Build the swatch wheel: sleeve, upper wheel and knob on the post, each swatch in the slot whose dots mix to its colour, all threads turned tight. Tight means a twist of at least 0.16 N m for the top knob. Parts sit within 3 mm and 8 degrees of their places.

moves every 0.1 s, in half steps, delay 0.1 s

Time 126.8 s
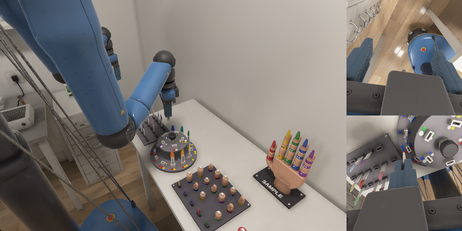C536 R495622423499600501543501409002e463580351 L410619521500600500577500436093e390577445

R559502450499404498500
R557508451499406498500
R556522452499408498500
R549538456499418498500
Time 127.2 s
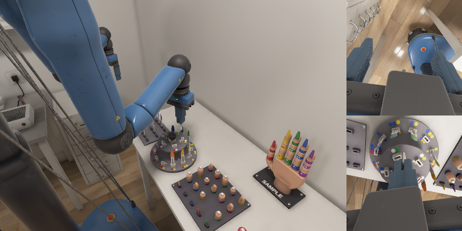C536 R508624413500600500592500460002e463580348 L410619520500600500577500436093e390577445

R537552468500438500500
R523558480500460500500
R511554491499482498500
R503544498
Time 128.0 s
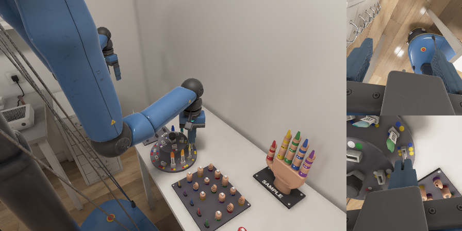C536 R515641406500600500600500500002e462581346 L410619521500600500577500436093e390577445

hold
hold
R500500500
R500502500500498500500
R500504500
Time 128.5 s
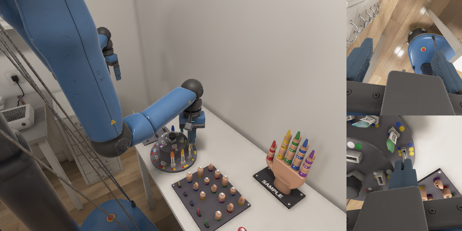C536 R515641406500600500600500500002e462581346 L410619521500600500577500436093e390577445

R500506500
R500508500
R500510500
R500510500
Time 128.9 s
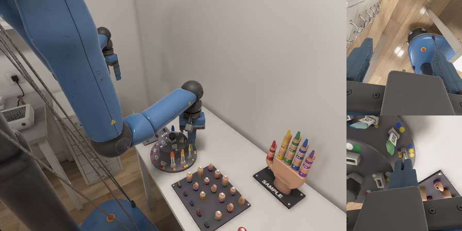C536 R515643406500600500600500501002e462580347 L410619521500600500577500436093e390577445

R500510500
R500508500
R500508500
R500508500
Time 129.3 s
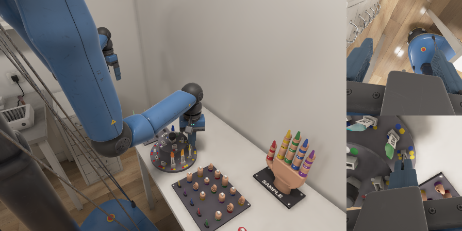C536 R515645406500600500600500501002e463580347 L410619521500600500577500436093e390577445

hold
hold
R500502500500500500510
R500502500500500500508
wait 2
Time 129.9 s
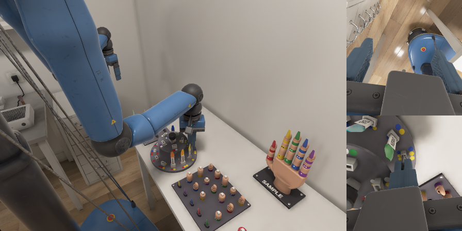C536 R515645406500600500600500501002e463580347 L410619520500600500577500436093e390577445

hold
hold
R499492498
R499476498
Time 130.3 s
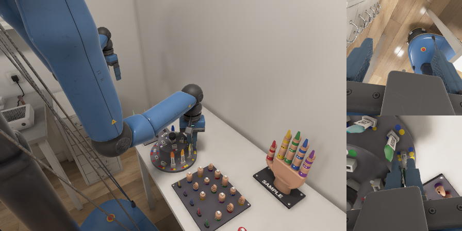C536 R515645406500600500600500501010e462581347 L410619521500600500577500436093e390577445

R500460500
R500448500
R500450500
R498470501
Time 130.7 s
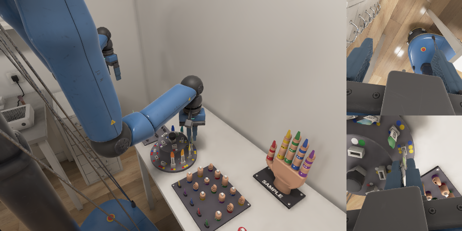C536 R515635406500600500600500501010e462580346 L410619521500600500577500436093e390577445

R494488506500498500508
R480498518500494500500
R464500534500490500500
R443500553500484500500
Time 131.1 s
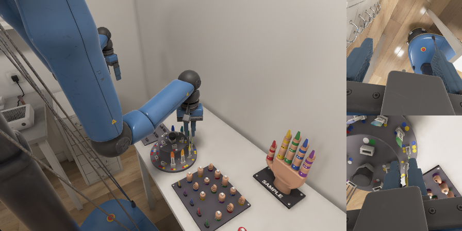C536 R511634410500600500600500505018e462580347 L410619520500600500577500436093e390577445

R427500567501480502500
R420500573501476502500
R416500575500476500500
R416498578500476500500
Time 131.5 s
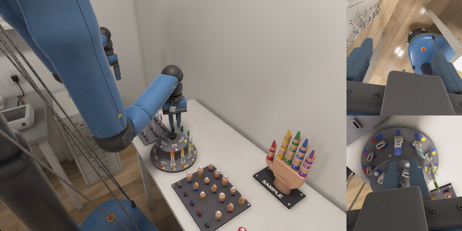C536 R494634426501600499598500522018e463580352 L410619521500600500577500436093e390577445

R417500577501474502500
R417500577501474502500
R418498574501476502500
R423498571501478502500
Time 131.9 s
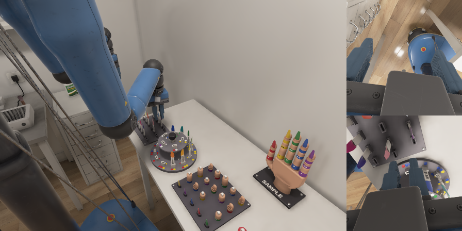C536 R476634442500600499592500540018e463578364 L410619521500600500577500436093e390577445

R435500560501482502500
R453500543501486502500
R471502526501490502500
R486510512
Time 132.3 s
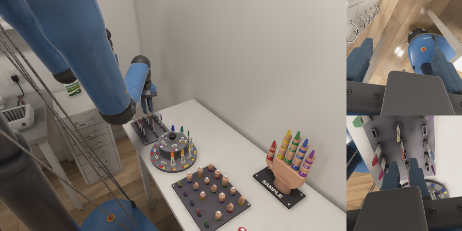C536 R465634453500600499587500550018e461576373 L410619521500600500577500436093e390577445

R498526504
R502546499
R502554499
R500542500
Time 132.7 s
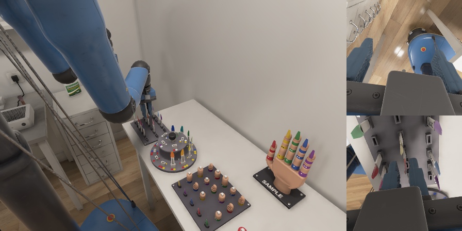C536 R464643453500600500586501550018e461575374 L410619520500600500577500436093e390577445

R500524500
R499510498
hold
hold
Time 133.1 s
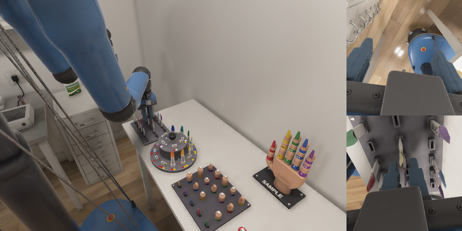C536 R464646453500600500587501550018e461575374 L410619521500600500577500436093e390577445

hold
R500500500500500500482
hold
hold
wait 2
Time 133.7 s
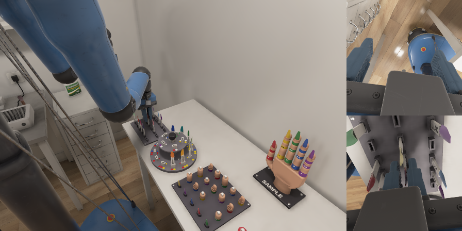C536 R464646453500600500587501550003e461575374 L410619521500600500577500436093e390577445

hold
R500492500
R500478500
R501456497
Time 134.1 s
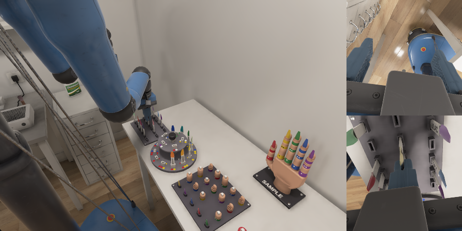C536 R464645453500600500587501550002e461575374 L410619521500600500577500436093e390577445

R502428492
R507414480500496500500
R515424457499488498500
R523446432499482498500
